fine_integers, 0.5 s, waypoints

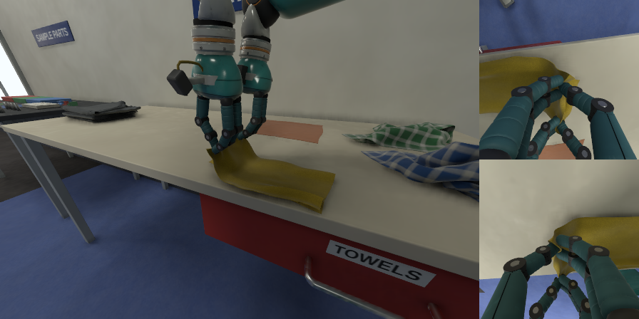R 559 -6 868, -2 14 -99, -56 -82 -11, 0, tips 0 -8 145, 12 4 146, -12 3 146. L 487 42 866, 14 3 -99, 55 83 10, 0, tips 0 9 146, 12 -2 147, -12 -2 146. Base. Head 0 26. Camera 192 0 975, 90 0 -44, 0 -100 0
55925,-624,86783,-28758,8852,876,0,0,-807,14473,1152,374,14621,-1151,269,14630,48742,4151,86618,8819,28871,1094,0,0,851,14576,1152,-212,14677,-1152,-201,14621,0,0,0,4,4510

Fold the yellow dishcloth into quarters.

54949,-2125,88123,-28227,8811,709,0,0,56,14097,1152,-266,14318,-1151,-459,14301,47838,2783,87831,8841,28699,1826,0,0,-275,14072,1152,562,14279,-1152,490,14322,15,32,-3,-2,4509
